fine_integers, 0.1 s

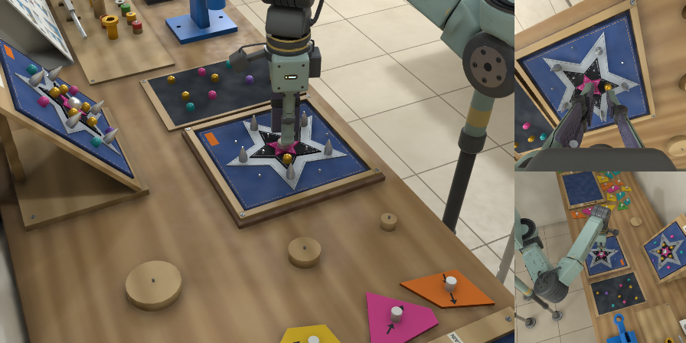R 585 -84 69, 0 0 -100, 38 93 0, 21. Base. Camera 979 637 681, -32 -69 -65, -90 44 -2
58512,-8369,6874,6072,30790,4,2097,0,0,0

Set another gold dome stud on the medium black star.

57062,-11949,7474,6075,30806,-26,2100,-7,-8,0
